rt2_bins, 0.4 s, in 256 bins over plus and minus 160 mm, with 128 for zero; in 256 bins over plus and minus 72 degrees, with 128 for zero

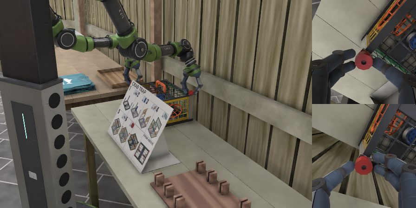R 573 -412 953, 0 4 -100, 3 100 4, 31, tips 0 -24 145, 12 24 147, -12 24 147. L 553 -54 953, 0 3 -100, -2 -100 -3, 28, tips 0 23 144, 12 -23 147, -12 -21 146. Base. Camera -1006 -1081 1582, 81 45 -38, 49 -87 0

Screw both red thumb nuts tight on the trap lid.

0 128 128 127 128 127 209 189 128 127 128 128 128 128 128 128 128 129 128 128 129 128 195 199 128 128 128 128 128 128 128 128 128 128 128 128
